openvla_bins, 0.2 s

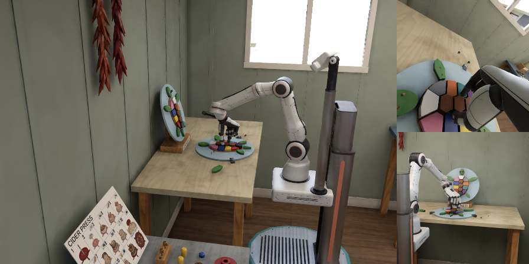R 178 60 2645, 0 94 35, 60 -28 75, 28, tips 21 32 176, 22 99 178, 9 64 89, -14 60 80, -31 60 72. Base. Camera 1032, 1 -94 -35

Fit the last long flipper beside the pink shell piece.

128 125 124 128 130 129 77 128 123 128 127 133 128 128 127 135 128 126 133 128 127 132 128 128 128
